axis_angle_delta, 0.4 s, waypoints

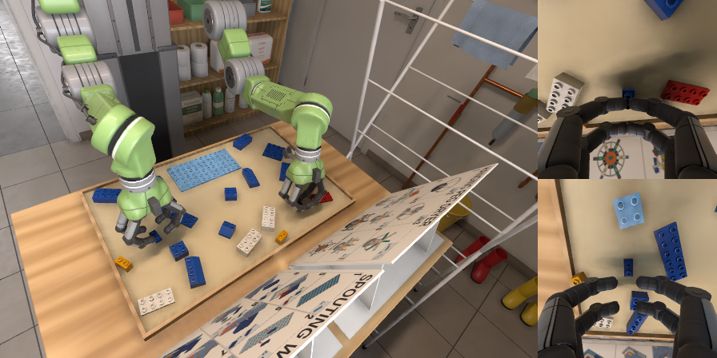R 561 -217 892, 11 1 -99, -12 99 0, 22, tips 18 -19 131, 18 19 130, -18 19 130, -18 -19 130. L 670 129 877, 25 -4 -97, 15 99 0, 1, tips 18 9 131, 18 -8 130, -18 -6 131, -18 7 131. Base. Camera 933 -294 1448, -48 51 -71, 61 78 15

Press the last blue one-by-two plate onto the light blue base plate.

right position: 0.0 0.0 0.0; gripper: 2.2; thumb: 0.0 0.0 0.0; index: 0.0 0.0 0.0; middle: 0.0 0.0 0.0; ring: 0.0 0.0 0.0
left position: -9.5 -5.6 1.4; rotation: 0.00 0.00 1.00 40.0; gripper: 0.0; thumb: 0.0 -0.2 -0.2; index: 0.0 0.5 -0.3; middle: 0.0 0.6 -0.4; ring: 0.0 -0.5 -0.3
base: 0.0 0.0 0.0
